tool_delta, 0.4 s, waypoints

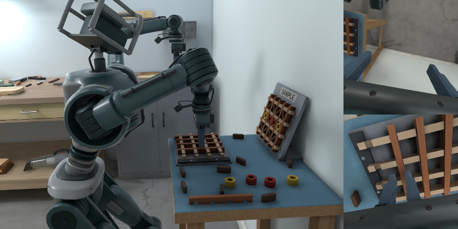R 96 434 1054, 0 100 1, -4 -1 100, 17. L 16 210 1431, 0 100 0, -4 0 100, 110. Base. Camera 491, -1 29 96, 100 3 0

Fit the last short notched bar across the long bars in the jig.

R505418467500500500500 L500500500 B500500500
